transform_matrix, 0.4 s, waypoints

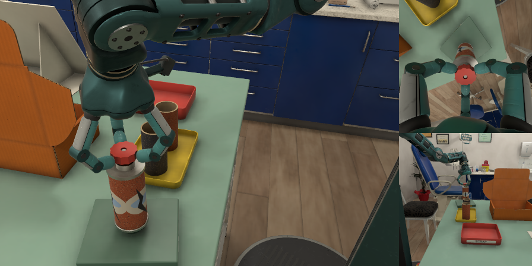R 270 482 1018, 0 0 -100, -84 54 0, 38, tips 0 -27 136, 24 14 136, -23 13 136. Base. Camera -33 720 1320, 48 -67 -56, -80 -60 4
matrix: -0.542 -0.840 -0.002 0.270 -0.840 0.542 0.000 0.482 0.001 0.002 -1.000 1.018; gripper: 0.038; thumb: 0.000 -0.027 0.136; index: 0.024 0.014 0.136; middle: -0.023 0.013 0.136
base: 0.000 0.000 0.000

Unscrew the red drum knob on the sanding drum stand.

matrix: -0.294 -0.956 -0.001 0.270 -0.956 0.294 -0.001 0.482 0.001 0.001 -1.000 1.018; gripper: 0.019; thumb: 0.000 -0.021 0.134; index: 0.016 0.009 0.132; middle: -0.016 0.010 0.133
